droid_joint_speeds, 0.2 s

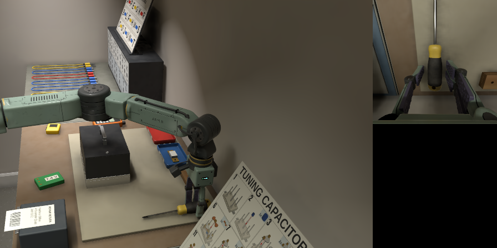R joints -9 94 88 61 -92 -93 -52, 834 -244 34, 0 0 -100, 1 100 0, 50. Torso joints 616. Base. Camera 473 -1078 750, 31 84 -45, 95 -31 7

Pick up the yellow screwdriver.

[0.00, -0.06, -0.03, 0.00, 0.07, 0.00, 0.00, 0.58, 0.010, 0.000, 0.000, 0.00]
